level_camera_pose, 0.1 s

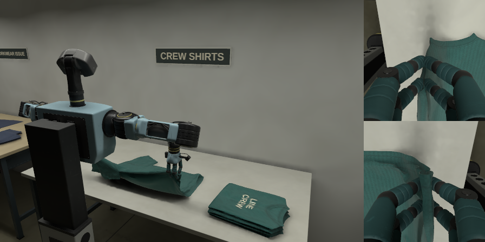R -47 684 1237, 0 100 0, -44 1 -90, 0, tips 18 -4 131, 19 9 132, -19 8 132, -19 -6 131. L -585 670 1506, 0 100 0, 43 0 90, 0, tips 19 4 131, 19 -5 133, -19 -6 133, -19 5 132. Base. Camera 865, 0 30 95, 100 2 0
R488671559500600500456501410000t500500500i500500500m500500500r500500500 L354667627500600500543500590000t500500500i500500500m500500500r500500500 B500500500

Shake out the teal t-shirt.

Rt500528481i500459468m500460468r500538470 Lt500474482i500541466m500542466r500460468
